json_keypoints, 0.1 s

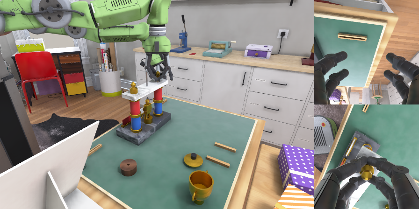R 632 -53 205, 0 0 -100, 100 -7 0, 0, tips 19 -4 147, 18 7 146, -18 6 146, -18 -6 146. L 669 152 113, 38 -21 -90, 48 88 0, 68, tips 18 42 146, 18 -42 146, -18 -42 147, -18 42 146. Base. Camera 621 -734 424, 1 90 -45, 100 -2 -1
{"right": {"points": [632.1, -53.7, 325.3, 621.9, -52.6, 205.4, 641.8, -53.9, 205.3], "thumb": [19.2, -4.3, 146.6], "index": [18.4, 7.0, 146.1], "middle": [-18.4, 6.0, 145.8], "ring": [-18.4, -5.6, 145.6]}, "left": {"points": [623.6, 176.2, 221.2, 690.4, 190.2, 113.2, 648.5, 113.0, 113.0], "thumb": [18.0, 41.8, 146.3], "index": [18.4, -41.9, 146.2], "middle": [-18.4, -41.9, 146.6], "ring": [-18.4, 41.7, 146.5]}, "base": [0.0, 0.0, 0.000]}

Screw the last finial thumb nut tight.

{"right": {"points": [632.3, -54.2, 325.7, 623.6, -48.3, 205.7, 640.8, -59.2, 205.7], "thumb": [18.8, 5.3, 142.1], "index": [18.4, -5.7, 140.4], "middle": [-18.4, -6.1, 140.3], "ring": [-18.4, 5.6, 140.4]}, "left": {"points": [623.9, 175.9, 221.1, 690.5, 190.0, 113.1, 648.7, 112.8, 112.8], "thumb": [18.0, 42.0, 146.3], "index": [18.4, -42.4, 146.2], "ring": [-18.4, 42.1, 146.5]}}
